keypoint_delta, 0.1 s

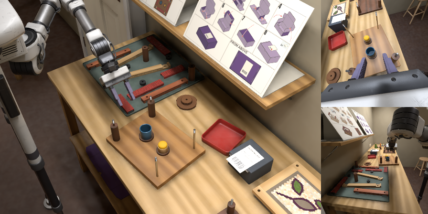R -177 1039 1089, 40 69 -60, -83 0 -56, 46. Base. Camera 2018, -3 70 71, 100 4 0

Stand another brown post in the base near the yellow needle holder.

R519503532526498544551497517 B500500500
